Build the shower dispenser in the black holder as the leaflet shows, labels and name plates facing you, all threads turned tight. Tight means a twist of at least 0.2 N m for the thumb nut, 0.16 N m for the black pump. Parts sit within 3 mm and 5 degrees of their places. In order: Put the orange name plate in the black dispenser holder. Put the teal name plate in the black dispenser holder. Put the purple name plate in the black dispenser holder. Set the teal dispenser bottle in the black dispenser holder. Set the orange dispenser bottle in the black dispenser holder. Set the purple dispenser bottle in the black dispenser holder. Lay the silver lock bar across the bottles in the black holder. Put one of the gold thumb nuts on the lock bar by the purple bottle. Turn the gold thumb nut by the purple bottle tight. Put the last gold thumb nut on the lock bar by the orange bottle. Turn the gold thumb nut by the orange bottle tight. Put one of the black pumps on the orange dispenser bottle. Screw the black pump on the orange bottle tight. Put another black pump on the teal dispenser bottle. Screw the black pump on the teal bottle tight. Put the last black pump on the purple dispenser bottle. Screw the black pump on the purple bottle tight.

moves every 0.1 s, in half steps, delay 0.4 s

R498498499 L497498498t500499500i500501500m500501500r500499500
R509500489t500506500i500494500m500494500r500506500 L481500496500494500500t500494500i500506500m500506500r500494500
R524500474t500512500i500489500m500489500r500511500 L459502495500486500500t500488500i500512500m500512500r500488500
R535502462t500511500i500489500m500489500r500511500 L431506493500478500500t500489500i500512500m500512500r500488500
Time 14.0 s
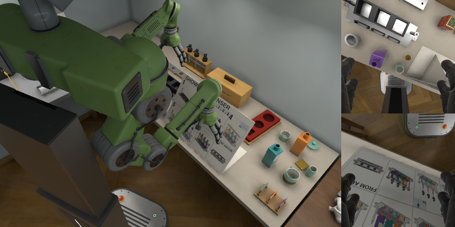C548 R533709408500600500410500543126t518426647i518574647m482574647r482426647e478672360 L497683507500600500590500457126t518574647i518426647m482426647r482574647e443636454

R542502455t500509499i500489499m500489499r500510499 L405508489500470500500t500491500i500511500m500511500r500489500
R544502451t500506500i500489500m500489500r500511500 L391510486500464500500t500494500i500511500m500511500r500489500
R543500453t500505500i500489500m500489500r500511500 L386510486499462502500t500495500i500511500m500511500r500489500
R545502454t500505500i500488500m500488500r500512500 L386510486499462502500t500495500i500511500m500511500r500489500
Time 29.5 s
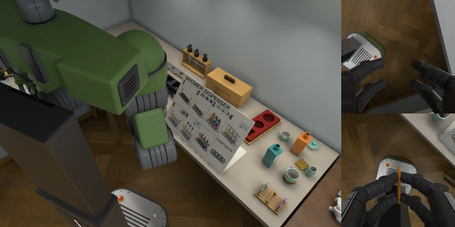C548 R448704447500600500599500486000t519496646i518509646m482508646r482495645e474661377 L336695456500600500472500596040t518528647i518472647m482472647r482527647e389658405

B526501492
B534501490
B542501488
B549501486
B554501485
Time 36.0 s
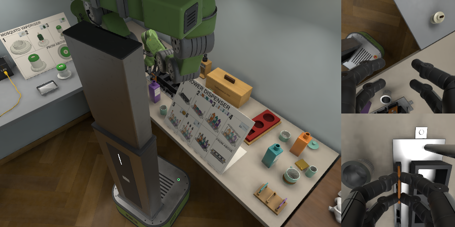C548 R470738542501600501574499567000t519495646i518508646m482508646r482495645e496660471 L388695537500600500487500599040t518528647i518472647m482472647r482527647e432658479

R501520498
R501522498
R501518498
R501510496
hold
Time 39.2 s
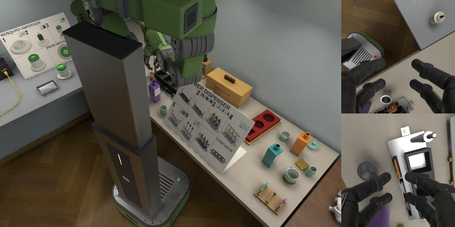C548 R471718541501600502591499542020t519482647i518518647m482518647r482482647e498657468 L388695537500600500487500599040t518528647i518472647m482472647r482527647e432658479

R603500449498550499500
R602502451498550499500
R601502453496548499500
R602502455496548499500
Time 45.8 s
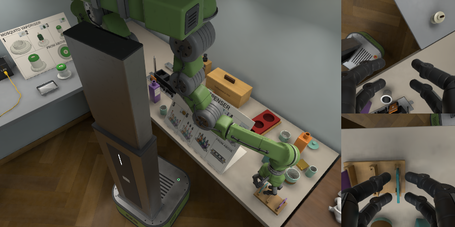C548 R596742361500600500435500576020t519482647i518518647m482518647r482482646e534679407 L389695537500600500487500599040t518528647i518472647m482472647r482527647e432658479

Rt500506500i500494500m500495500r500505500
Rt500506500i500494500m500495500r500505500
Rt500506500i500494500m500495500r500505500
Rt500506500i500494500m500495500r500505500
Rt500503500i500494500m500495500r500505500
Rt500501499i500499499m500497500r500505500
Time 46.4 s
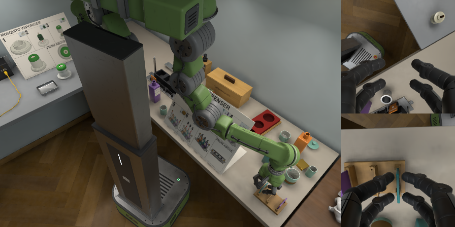C548 R596742361500600500435500576009t519488647i518513647m482514647r482486647e534679407 L389695537500600500487500599040t518528647i518472647m482472647r482527647e432658479

Rt500508496i500488495m500490496r500509496
Rt500521489i500472483m500474485r500525485
Rt500530481i500459470m500461471r500537472
Rt500532478i500457466m500459467r500539469
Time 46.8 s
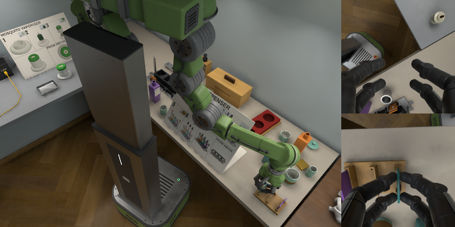C548 R596742361500600500435500576001t519492648i518509648m482509647r482491647e534679407 L389695537500600500487500599040t518528647i518472647m482472647r482527647e432658479

Rt500531479m500459469
Rr500538471
hold
hold
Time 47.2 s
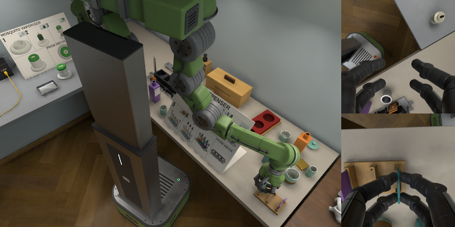C548 R596742361500600500435500576000t519494647i518508647m482507646r482494646e534679407 L389695537500600500487500599040t518528647i518472647m482472647r482527647e432658479

R500476500
R500452500500498500500
R497430501500486500500
R497416501500470500500
R500402500500460500500
R501394503500452500500
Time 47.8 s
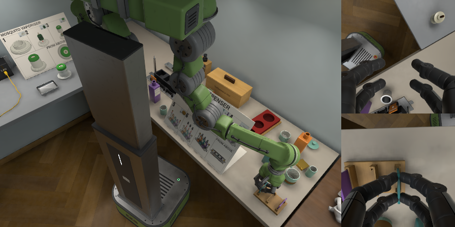C548 R596740361500600500435500576000t519495646i518508647m482507646r482494645e534678407 L389695537500600500487500599040t518528647i518472647m482472647r482527647e432658479

R507398515499446502500
R514412535499444502500
R525446565497444501500
R534482590497446501500
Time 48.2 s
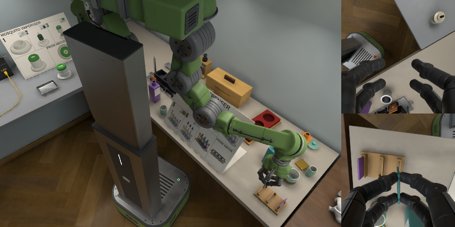C548 R596723361501600499422501562000t519495646i518508647m482507646r482494645e535674407 L389695537500600500487500599040t518528647i518472647m482472647r482527647e432658479

R535498605499448502500
R530500608500450500500
R525500610500450500500
R521500608500450500500
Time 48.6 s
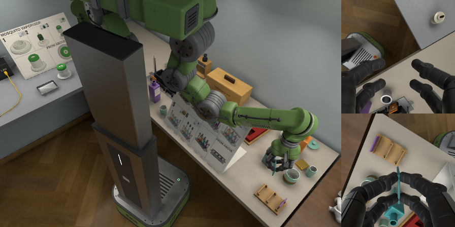C548 R599705369501600498404502527000t519495646i518508647m482507646r482494645e536666408 L389695537500600500487500599040t518528647i518472647m482472647r482527647e432658479

R517498609500450500500
R510500611500450500500
R505500611500448500500
R499500611500448500500
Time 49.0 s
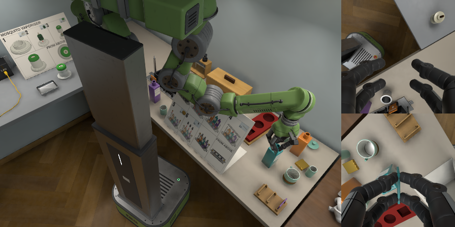C548 R606705392501600496401501489000t519495646i518508647m482507646r482494645e535666415 L389695537500600500487500599040t518528647i518472647m482472647r482527647e432658479

R493500610500450500500
R486498610500450500500
R479498607499450502500
R472500607499450502500
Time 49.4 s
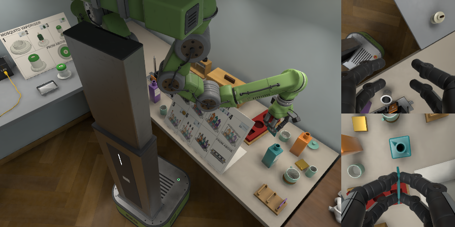C548 R609705415502600496412500453000t519495646i518508647m482507646r482494645e534665420 L389695537500600500487500599040t518528647i518472647m482472647r482527647e432658479

R467500605499450502500
R461498603499450502500
R454498600499448502500
R448500598499448502500
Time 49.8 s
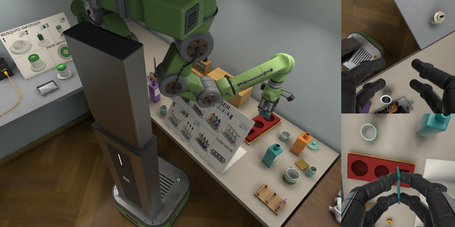C548 R606705439504600495435498424000t519495646i518508647m482507646r482494645e532664425 L389695537500600500487500599040t518528647i518472647m482472647r482527647e432658479

R443498594499450502500
R438498590499450502500
R431500585499450504500
R426500583499450504500
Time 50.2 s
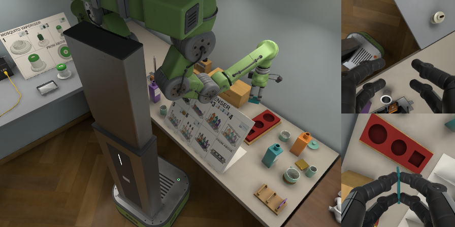C548 R598705462504600494468496405000t519495646i518508647m482507646r482494645e531663429 L389695537500600500487500599040t518528647i518472647m482472647r482527647e432658479

R422498577499450504500
R419498574499450504500
R414500568499450504500
R411498565499450504500
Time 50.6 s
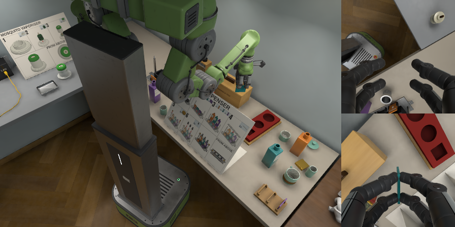C548 R585705482505600493506493400000t519495646i518508647m482507646r482494645e528662434 L389695537500600500487500599040t518528647i518472647m482472647r482527647e432658479

R409498560497450503500
R406498556497450503500
R401498552499450504500
R401498548498450506500
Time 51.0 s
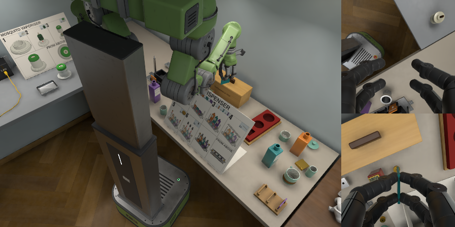C548 R567705498506600493542491410000t519495646i518508647m482507646r482494645e526660438 L389695537500600500487500599040t518528647i518472647m482472647r482527647e432658479

R400500544496450505500
R397498540496450505500
R397498536498452506500
R394498533498452506500
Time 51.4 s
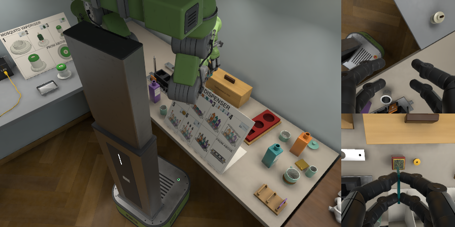C548 R547705511507599492572489432000t519495646i518508647m482507646r482494645e522658443 L389695537500600500487500599040t518528647i518472647m482472647r482527647e432658479

R393498528498450506500
R393498524496450505500
R393498522496450505500t500529480i500457466m500459469r500538472
R392500519496450505500
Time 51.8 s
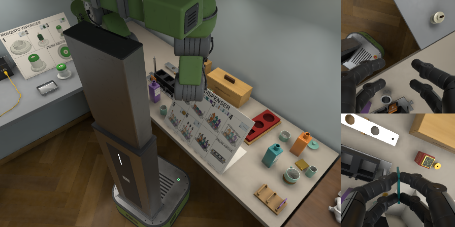C548 R525705520507599491592490463000t519495646i518508647m482507646r482494645e517656449 L389695537500600500487500599040t518528647i518472647m482472647r482527647e432658479

R396510514496448505500
R409524508495446507500
R443558504495446507500
R477590500497448507500
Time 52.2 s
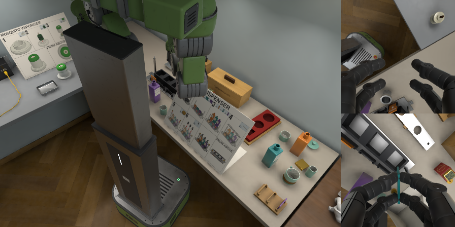C548 R502705526509599490600491500000t519495646i518508647m482507646r482494645e509653456 L388695537500600500487500599040t518528647i518472647m482472647r482527647e432658479

R496604499497452507500
R503596499498458506500
R503572499499472504500
R503548499501488503500
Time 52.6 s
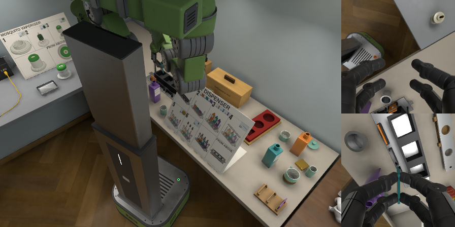C548 R483711528510599489592495539000t519495646i518508647m482507646r482494645e502653462 L388695537500600500487500599040t518528647i518472647m482472647r482527647e432658479

R503524497
hold
hold
hold
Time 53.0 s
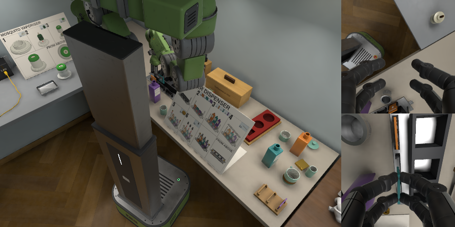C548 R482731528510599489576500564000t519495646i518508647m482507646r482494645e501659463 L389695537500600500487500599040t518528647i518472647m482472647r482527647e432658479

R501500498
R499504497500498500500
R498510495503498499500
R498512495503498497500
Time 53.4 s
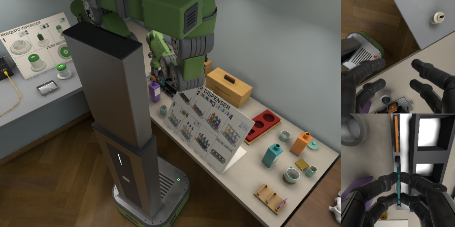C548 R482734528509599490576500565000t519495646i518508647m482507646r482494645e501661462 L388695537500600500487500599040t518528647i518472647m482472647r482527647e432658479

R500512496
R501508498
R502504501
R501500503
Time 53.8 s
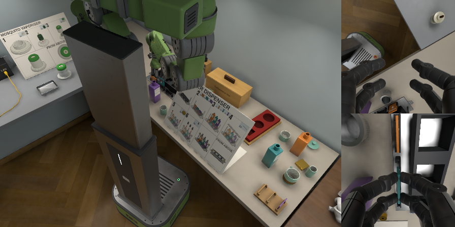C548 R482735528510599490575499566000t519495646i518508647m482507646r482494645e501661462 L388695537500600500487500599040t518528647i518472647m482472647r482527647e432658479

R498498506
R496498505502500501500
R497498501505500504500
R499500497507500505500
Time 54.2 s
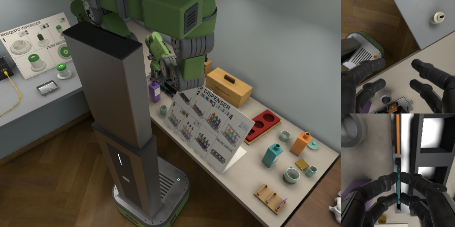C548 R482737528511599491575498566000t519495646i518508647m482507646r482494645e501662462 L388695537500600500487500599040t518528647i518472647m482472647r482527647e432658479

R502502494508500507500
R505502493510500508500
R505502491510500508500
R505502493508500507500
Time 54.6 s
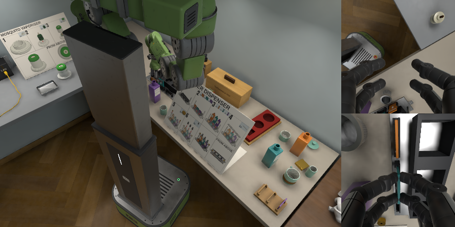C548 R482737530510599492575498566000t519495646i518508647m482507646r482494645e501662463 L388695537500600500487500599040t518528647i518472647m482472647r482527647e432658479

R502502494506500507500
R502502494505500504500
hold
hold
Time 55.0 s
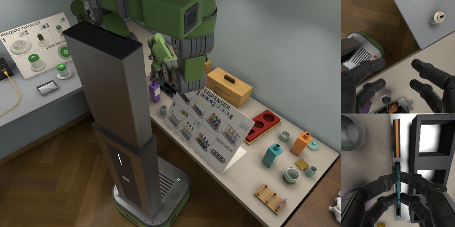C548 R482738529504600498575498566000t519495646i518508647m482507646r482494645e503665457 L389695537500600500487500599040t518528647i518472647m482472647r482527647e432658479

hold
hold
hold
R500498496
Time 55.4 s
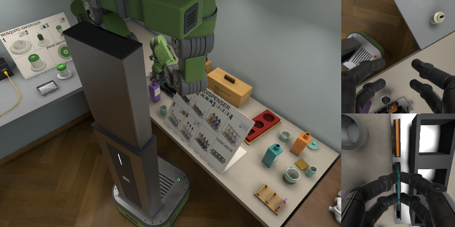C548 R482738528501600502575498566000t519495646i518508647m482507646r482494645e505667454 L388695537500600500487500599040t518528647i518472647m482472647r482527647e432658479

R500498494
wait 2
Rt499529481i500456465m500459467r500537472
R501502496
R501510496
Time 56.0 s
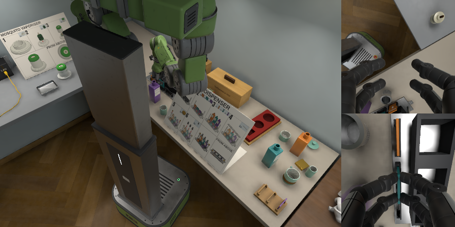C548 R482738528501600502575498566000t519495646i518508647m482507646r482494645e505667454 L388695537500600500487500599040t518528647i518472647m482472647r482527647e432658479

R501520496
R500524496
R501520496
R501512496
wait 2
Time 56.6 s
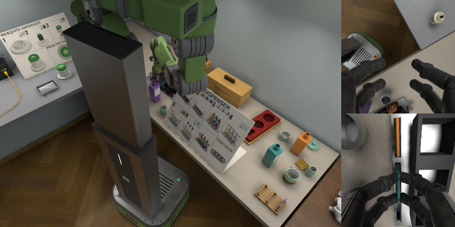C548 R482740528501600502575498566000t518495646i518508647m482507646r482494645e505667454 L388695537500600500487500599040t518528647i518472647m482472647r482527647e432658479

hold
Rt500516492i500475486m500476487r500521489
Rt499500500i500499500m500499500r500501500
Rt500499500i500501500m500501500r500499500
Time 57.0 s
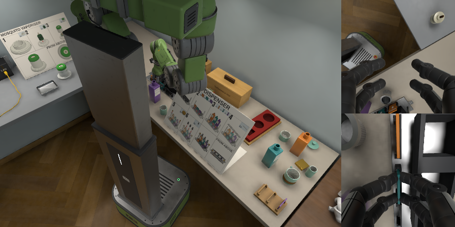C548 R482743528501600502575498566000t518495646i518508647m482507646r482494645e505668454 L388695537500600500487500599040t518528647i518472647m482472647r482527647e432658479

Rt500499500i500501500m500501500r500499500
Rt500499499i500501499m500501499r500499499
Rt500498499i500502499m500502499r500498499
Rt500493500i500506500m500506500r500493500
Rt500493500i500506500m500507500r500493501
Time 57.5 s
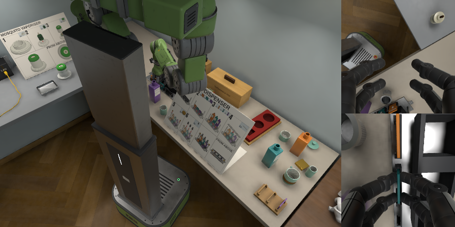C548 R482743528501600502575498566001t518493647i518509647m482509647r482492646e505668454 L388695537500600500487500599040t518528647i518472647m482472647r482527647e432658479

Ri500503500m500504500r500495501
Rm500501500
hold
hold
